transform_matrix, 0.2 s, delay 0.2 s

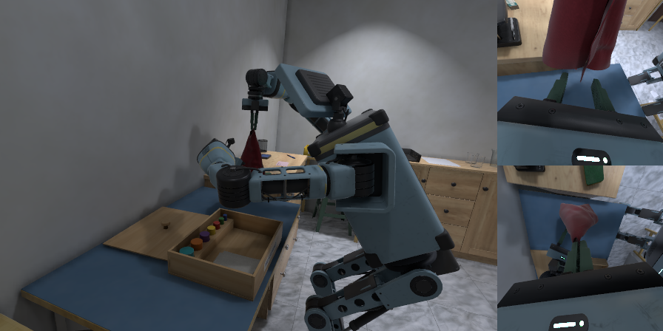R 493 -66 354, 0 -1 -100, -94 -34 0, 3. L 517 -20 154, -30 -76 -58, -93 37 -1, 45. Base. Camera 141 978 462, 32 -91 -25, -94 -34 5
right matrix: 0.343 -0.939 0.004 0.493 -0.939 -0.343 -0.010 -0.066 0.011 0.000 -1.000 0.354; gripper: 0.003
left matrix: -0.216 -0.930 -0.297 0.517 -0.533 0.367 -0.762 -0.020 0.818 -0.006 -0.575 0.154; gripper: 0.045
base: 0.000 0.000 0.000

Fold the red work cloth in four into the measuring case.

right gripper: 0.005
left matrix: -0.216 -0.930 -0.296 0.507 -0.533 0.367 -0.763 -0.040 0.818 -0.007 -0.575 0.141
